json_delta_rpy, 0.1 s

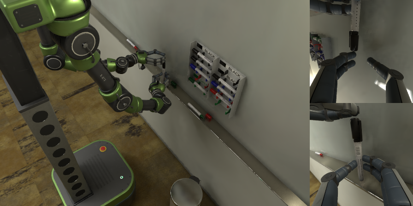R 584 -7 51, 82 57 0, 57 -82 1, 9, tips 0 -17 144, 12 9 146, -12 9 147. L 592 20 164, 82 -57 0, 57 82 0, 26, tips 0 22 145, 12 -21 147, -12 -21 147. Base. Camera -117 -976 1153, 36 56 -75, 83 -56 -2

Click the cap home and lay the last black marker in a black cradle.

{"right": {"grip": 0.00}, "left": {"position": {"x": -0.1, "y": 0.2, "z": -3.6}}}
